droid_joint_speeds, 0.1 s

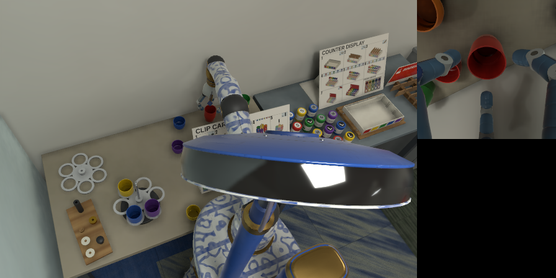R joints 8 67 -9 46 9 68 -43, 682 -128 98, -1 0 -100, 88 47 0, 70, tips 0 -43 146, 37 22 146, -37 22 146. Torso joints 582. Base. Camera -230 369 1298, 51 -28 -82, -39 -92 7

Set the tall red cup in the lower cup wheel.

[0.00, 0.00, 0.00, 0.00, 0.00, 0.00, 0.00, 0.51, 0.000, 0.000, 0.000, 0.000, 0.000, 0.000, 0.000, 0.000, 0.000, 0.000, 0.000, 0.000, 0.00]
